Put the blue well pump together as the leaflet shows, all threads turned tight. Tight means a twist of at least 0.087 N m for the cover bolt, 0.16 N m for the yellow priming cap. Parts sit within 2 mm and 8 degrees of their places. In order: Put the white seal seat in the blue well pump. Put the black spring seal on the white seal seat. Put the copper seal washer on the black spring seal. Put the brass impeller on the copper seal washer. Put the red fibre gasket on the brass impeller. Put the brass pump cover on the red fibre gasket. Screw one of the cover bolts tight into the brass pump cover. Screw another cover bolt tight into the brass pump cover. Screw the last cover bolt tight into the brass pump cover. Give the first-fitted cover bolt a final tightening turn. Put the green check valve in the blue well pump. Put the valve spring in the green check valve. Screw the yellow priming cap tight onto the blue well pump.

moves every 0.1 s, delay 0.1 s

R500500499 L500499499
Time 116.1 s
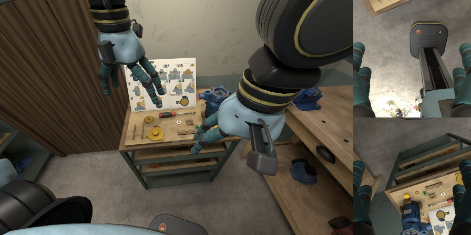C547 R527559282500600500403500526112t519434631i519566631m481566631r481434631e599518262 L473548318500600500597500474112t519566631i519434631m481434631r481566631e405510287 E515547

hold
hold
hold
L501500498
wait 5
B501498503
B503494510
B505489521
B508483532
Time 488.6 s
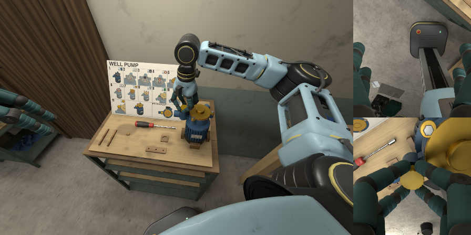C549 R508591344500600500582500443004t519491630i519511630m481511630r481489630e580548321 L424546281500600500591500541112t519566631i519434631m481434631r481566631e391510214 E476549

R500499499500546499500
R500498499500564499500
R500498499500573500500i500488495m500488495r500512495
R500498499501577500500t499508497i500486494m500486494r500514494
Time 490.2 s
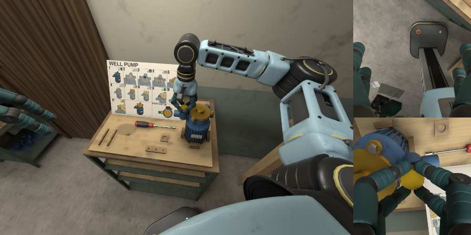C549 R508591344500600500411500545002t519492630i519510630m481510630r481491630e580545321 L424546281500600500591500541112t519566631i519434631m481434631r481566631e391510214 E476549

R500498499500578500500e499496500
R500498499500579500500
R500498499500579500500
R500498499500579500500
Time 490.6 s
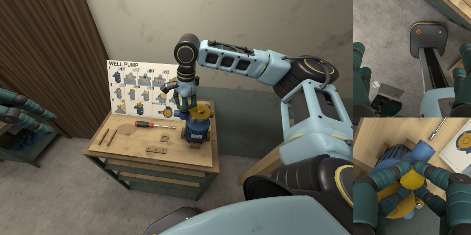C549 R508591344500600500474500597002t519492630i519510630m481510630r481491630e580544321 L424546281500600500591500541112t519566631i519434631m481434631r481566631e391510214 E476549

R500498499501579500500e499496500
R500498499501579500500
R500498499501579500500
R500498499500579500500e498494500
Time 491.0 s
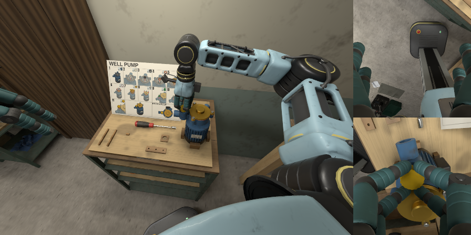C549 R508591344500600500555500583002t519492630i519510630m481510630r481491630e581544321 L424546281500600500591500541112t519566631i519434631m481434631r481566631e391510214 E476549

R500498499500575500500
R500498499500555500500
R501498499500532500500
hold
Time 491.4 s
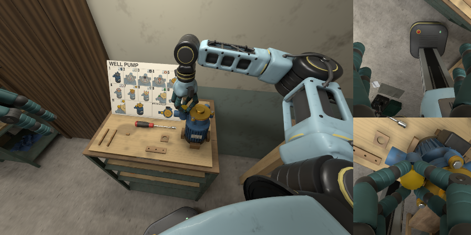C549 R508591344500600500597500525002t519492630i519510630m481510630r481491630e581543320 L424546281500600500591500541112t519566631i519434631m481434631r481566631e391510214 E476549

Rt500505498i500490495m500490496r500510495
hold
hold
R500498499
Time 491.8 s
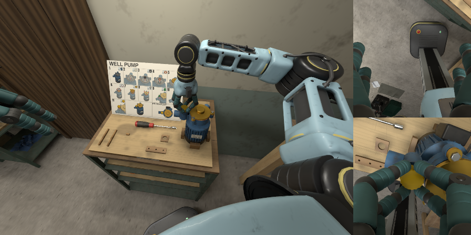C549 R508591344500600500598500518002t520491630i519510630m481510630r481490630e581543320 L424546281500600500591500541112t519566631i519434631m481434631r481566631e391510214 E476549

R500498499500498500500t499502499i500494497m500494497r500506497
Rt499495501i500503500m500503500r500497500
Rt499490501i500509501m500509501r500491501
Rt499490501i500510501m500509501r500491501
R500498499501496500500t499491501i500509501m500509501r500492501
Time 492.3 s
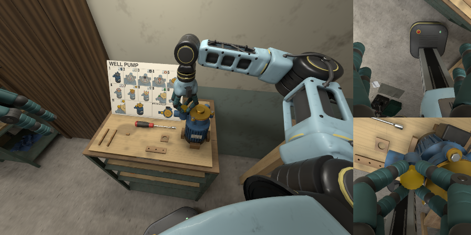C549 R508591344500600500598500519014t519484631i519515631m481515630r481485631e581543320 L424546281500600500591500541112t519566631i519434631m481434631r481566631e391510214 E476549

R500499499500477500500t500497500i500504500m500504500r500497500
R501499499500454500500i500501500m500501500
R501500499500436500500t500501500i500499500
R501500499500427500500t500501500e498502501
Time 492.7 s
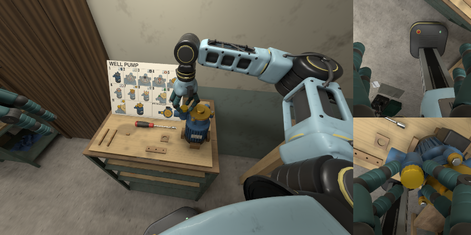C549 R508590344500600500589500546025t518480631i519521631m481520631r481480631e581543321 L424546281500600500591500541112t519566631i519434631m481434631r481566631e391510214 E476549

R500500499500423500500
R500499499500422500500
R500499499500422500500
R500499499500422500500e498501501
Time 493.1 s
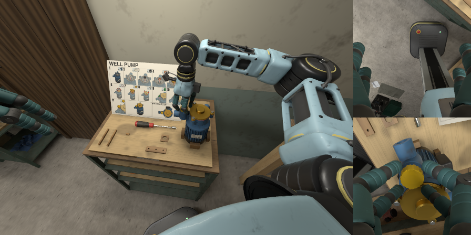C549 R508590344500600500528500596023t518480631i519520631m481520631r481480631e581544321 L424546281500600500591500541112t519566631i519434631m481434631r481566631e391510215 E476549

R501500499500422500500
R501500499500421500500
R501500499500421500500
R500499499499421500500e498501501
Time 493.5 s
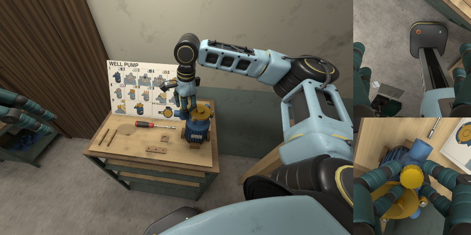C549 R508590344500600500447500585023t518480631i519520631m481520631r481480631e581545321 L424546281500600500591500541112t519566631i519434631m481434631r481566631e391510214 E476549

R500499499499422500500
R500499499500422500500
R500499498500422500500
R500500498500422500500e498502501
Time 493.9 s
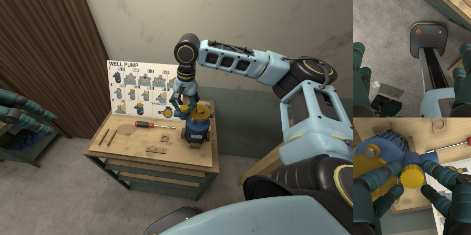C549 R508590344500600500401500516023t518480631i519520631m481520631r481480631e581546321 L424546281500600500591500541112t519566631i519434631m481434631r481566631e391510214 E476549

R500500499500422500500
R500499499500422500500
R501499499500422500500
R501499499500421500500e500500500
